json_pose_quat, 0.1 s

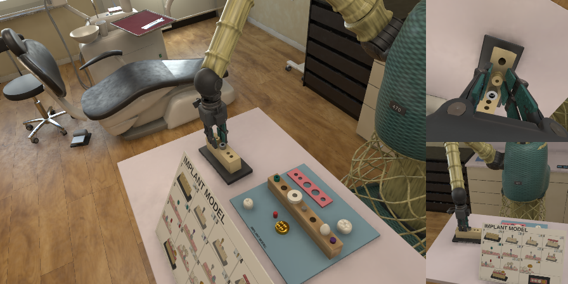R 747 -227 91, -1 0 -100, -99 -14 1, 29. Base. Camera 982 545 794, -20 -72 -66, -92 37 -12
{"arm": {"position": [0.747, -0.227, 0.091], "rotation": [0.002, 0.757, -0.654, -0.002], "gripper": 0.029}, "base": [0.000, 0.000, 0.000]}

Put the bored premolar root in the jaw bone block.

{"arm": {"position": [0.747, -0.227, 0.100]}}
